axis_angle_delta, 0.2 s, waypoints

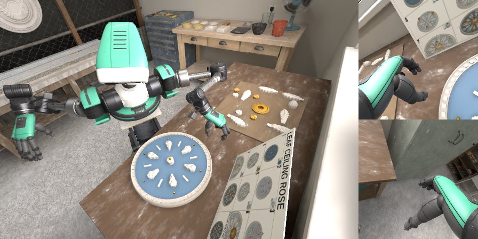R 285 -414 1021, -2 2 -100, 93 -36 -2, 96, tips 15 -12 123, 21 106 124, 4 107 126, -12 107 121, -28 104 102. L 519 259 888, 4 -6 -100, -74 -68 1, 52, tips 15 -13 124, 24 -80 125, 6 -80 125, -10 -40 66, -21 -39 59. Base. Camera 919 -79 1486, -68 28 -68, 46 88 -10

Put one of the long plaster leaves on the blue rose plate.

right position: 0.0 0.0 0.0; thumb: 0.0 0.0 0.0; index: 0.0 0.0 0.0; middle: 0.0 0.0 0.0; ring: 0.0 0.0 0.0; little: 0.0 -0.1 0.0
left position: 1.4 4.7 0.0; rotation: -0.07 -0.09 0.99 9.6; gripper: 5.2; thumb: 0.0 0.0 0.0; index: 0.0 0.0 0.0; middle: 0.0 0.0 0.0; ring: 0.0 0.0 0.0; little: 0.0 0.0 0.0
base: 0.0 0.0 0.0
